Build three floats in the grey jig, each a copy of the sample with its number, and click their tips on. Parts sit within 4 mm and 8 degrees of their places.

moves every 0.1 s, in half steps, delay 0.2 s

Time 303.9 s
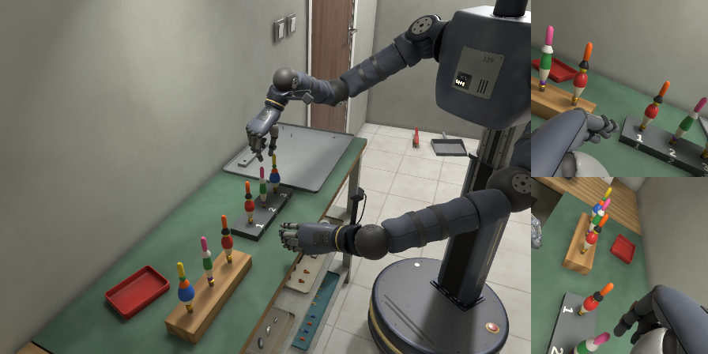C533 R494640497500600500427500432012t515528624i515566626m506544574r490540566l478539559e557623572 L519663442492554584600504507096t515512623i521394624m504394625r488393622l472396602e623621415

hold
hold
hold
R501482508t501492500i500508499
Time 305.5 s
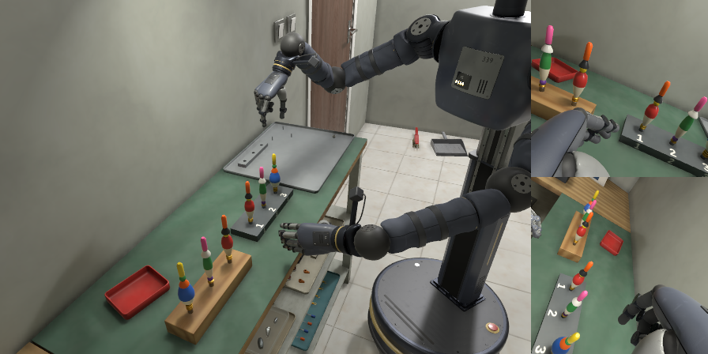C533 R501622521500600500426500432040t515509624i515584625m506544574r490540566l478539559e559618591 L519663442492554584600504507096t515512623i521394624m504394625r488393622l472396602e623621415

hold
R500500500
hold
hold
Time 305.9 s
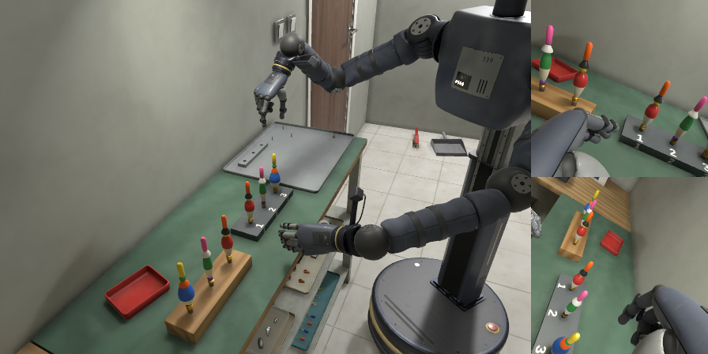C533 R501622521500600500427500432040t515509624i515584625m506544574r490540566l478539559e559618591 L519663442492554584600504507096t515512623i521394624m504394625r488393622l472396602e623621415

hold
hold
hold
hold
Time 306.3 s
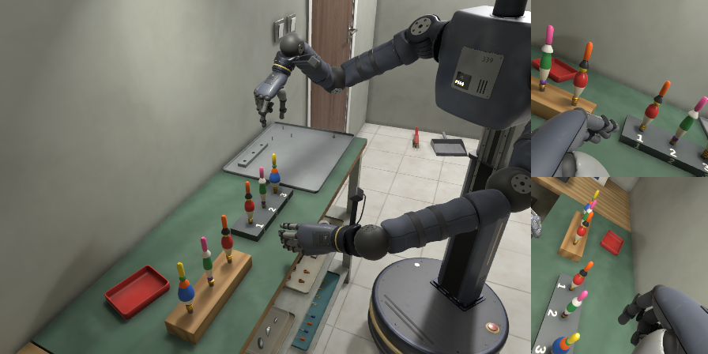C533 R501622521500600500427500432040t515509624i515584625m506544574r490540566l478539559e559618591 L519663442492554584600504507096t515512623i521394624m504394625r488393622l472396602e623621415

done
